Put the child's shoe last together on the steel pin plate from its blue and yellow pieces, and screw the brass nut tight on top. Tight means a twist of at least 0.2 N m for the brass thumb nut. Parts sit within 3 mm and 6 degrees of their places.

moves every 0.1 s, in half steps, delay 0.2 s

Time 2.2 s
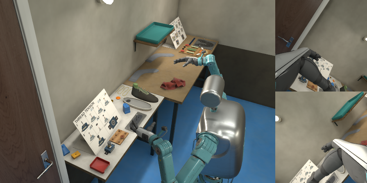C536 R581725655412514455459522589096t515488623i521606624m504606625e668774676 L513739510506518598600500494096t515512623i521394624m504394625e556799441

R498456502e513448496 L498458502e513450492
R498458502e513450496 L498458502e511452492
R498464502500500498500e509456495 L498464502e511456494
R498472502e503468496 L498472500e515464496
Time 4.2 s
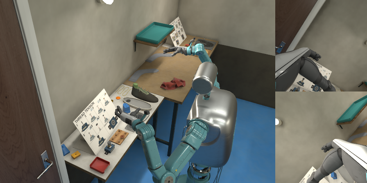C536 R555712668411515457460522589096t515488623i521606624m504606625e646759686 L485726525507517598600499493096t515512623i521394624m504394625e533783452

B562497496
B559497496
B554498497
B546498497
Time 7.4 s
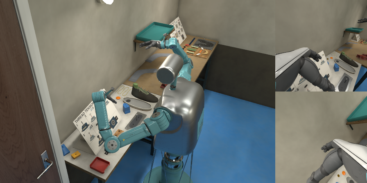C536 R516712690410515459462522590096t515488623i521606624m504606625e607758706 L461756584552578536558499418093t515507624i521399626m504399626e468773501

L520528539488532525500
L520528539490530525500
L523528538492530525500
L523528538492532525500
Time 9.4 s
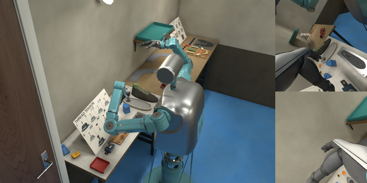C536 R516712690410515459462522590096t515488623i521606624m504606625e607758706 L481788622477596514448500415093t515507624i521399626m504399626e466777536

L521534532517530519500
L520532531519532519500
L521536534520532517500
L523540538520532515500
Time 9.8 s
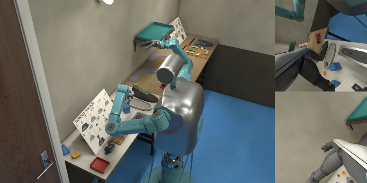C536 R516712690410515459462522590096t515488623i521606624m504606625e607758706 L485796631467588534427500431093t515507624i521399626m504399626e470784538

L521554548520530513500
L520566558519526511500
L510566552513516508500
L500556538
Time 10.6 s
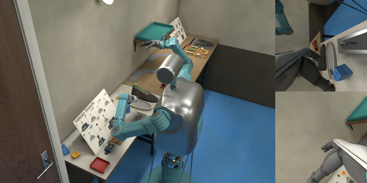C536 R516712690410515459462522590096t515488623i521606624m504606625e607758706 L490815647469577556413500451093t515507624i521399626m504399626e477795543

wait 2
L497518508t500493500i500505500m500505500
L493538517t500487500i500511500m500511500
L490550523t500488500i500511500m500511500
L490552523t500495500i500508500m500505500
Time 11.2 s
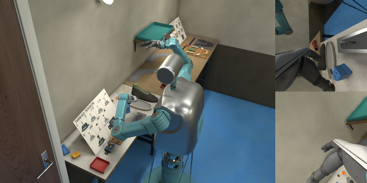C536 R516712690410515459462522590096t515488623i521606624m504606625e607758706 L489816648468576556413500451090t515505624i521401626m504400626e477795543

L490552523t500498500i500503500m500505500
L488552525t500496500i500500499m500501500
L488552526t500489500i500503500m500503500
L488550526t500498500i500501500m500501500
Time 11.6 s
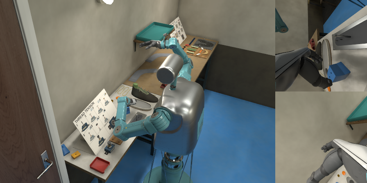C536 R516712690410515459462522590096t515488623i521606624m504606625e607758706 L487829654469577556413500451067t515494624i521412626m504411626e482798548

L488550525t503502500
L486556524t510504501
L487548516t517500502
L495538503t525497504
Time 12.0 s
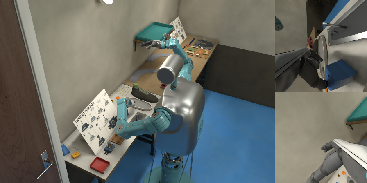C536 R516712690410515459462522590096t515488623i521606624m504606625e607759706 L484836660467575557413499451067t498495622i521414626m504413626e485799554

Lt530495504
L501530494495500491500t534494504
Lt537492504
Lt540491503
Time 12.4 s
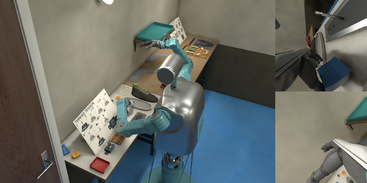C536 R516712690410515459462522590096t515488623i521606624m504606625e607759706 L483838662466574558413497451069t494497621i521413626m504413626e485798555

Lt541489503
L504530488t543493502i500494500m500495500
L504520486t539495503i500492500m500493500
L503506482t540494502
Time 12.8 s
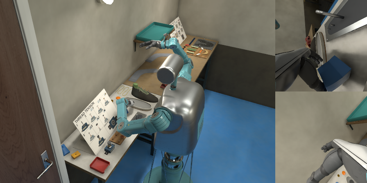C536 R516712690410515459462522590096t515488623i521606624m504606625e607759706 L483837663465574558412496452070t498498622i521413626m504412626e485798555

L505494470496500487500t539493501
L504484458496502485500t536491500
L502488446496506485500t530492499
L501494439498508486500t521495498
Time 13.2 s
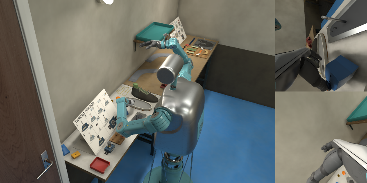C536 R516712690410515459462522590096t515488623i521606624m504606625e607759706 L484833659467575557412497453078t518498625i521406626m504406626e482797551

L503500440498508488500t516499498
L502504446498508490500t511502498
L501508464t506504499
L501508480t502506499
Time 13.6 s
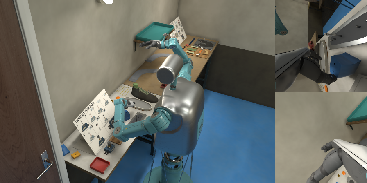C536 R516712690410515459462522590096t515488623i521606624m504606625e607759706 L485829648475578558409502458072t534493624i521406626m504406626e479798541

Lt500507499
L499508496t499508499
Lt498507500
Lt497505500
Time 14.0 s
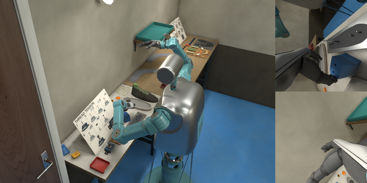C536 R516712690410515459462522590096t515488623i521606624m504606625e607758706 L485830644477578558409503459076t531497624i521406626m504406626e479799539

Lt496503500
Lt496501500
Lt495500500
Lt493499500
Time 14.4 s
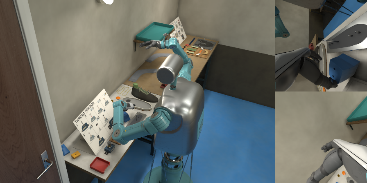C536 R516712690410515459462522590096t515488623i521606624m504606625e607758706 L485830644477579557409503459083t526503624i521406626m504406626e479799539

Lt492498500
Lt494498500
Lt497498500
L500496500
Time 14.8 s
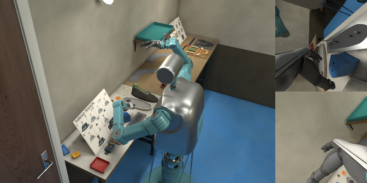C536 R516712690410515459462522590096t515488623i521606624m504606625e607758706 L485830644477579557409504459081t517502624i521406626m504406626e479799539

L500492500
L500488500
L498486500
L498484500
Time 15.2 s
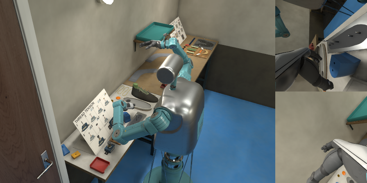C536 R516712690410515459462522590096t515488623i521606624m504606625e607758706 L485830644478579558409504459080t515501624i521406626m504406626e479799539

L500482500
L500480500
L500480500
L500482500
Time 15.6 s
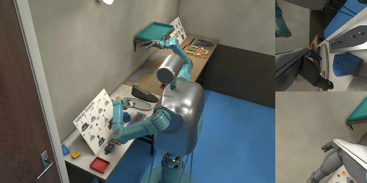C536 R516712690410515459462522590096t515488623i521606624m504606625e607758706 L485826644477579558409504459080t515501624i521406626m504406626e478797539

L498482502
L498484502
L500488500
hold
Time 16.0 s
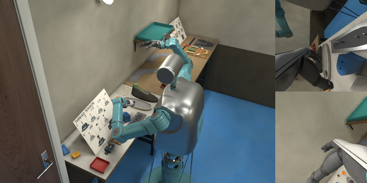C536 R516712690410515459462522590096t515488623i521606624m504606625e607758706 L484822644477579557409504459080t515501624i521406626m504406626e477796540

hold
L500502498498500500500t500499500
L502508486494496499500t500495500i500504500m500505500
L502514474490492498500t500495500
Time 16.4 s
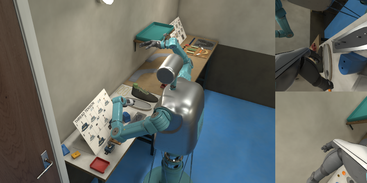C536 R516712690410515459462522590096t515488623i521606624m504606625e607758706 L484820644478579557409504459080t515501624i521406626m504406626e477795540

L503522466486486496500t500496500i500504500
L503526466483484495500t500495500m500501500
L502532472483484493500t500487500i500507500m500504499
L501536480485486494500t500498500i500501500m500501500
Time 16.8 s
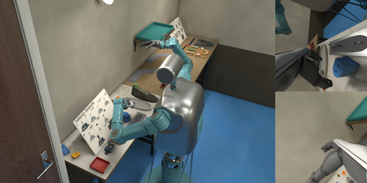C536 R516712690410515459462522590096t515488623i521606624m504606625e607758706 L485824638475584549412502452071t515496624i521410626m504410626e476796537

L500542486490490497500t500504500
L499546494
L498546500t500504500
L498544502
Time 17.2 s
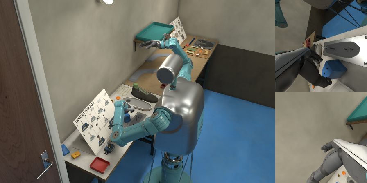C536 R516712690410515459462522590096t515488623i521606624m504606625e607758706 L485833634474588539417500444066t515493624i521412626m504412625e477798534

L497528504
L500514502
hold
hold
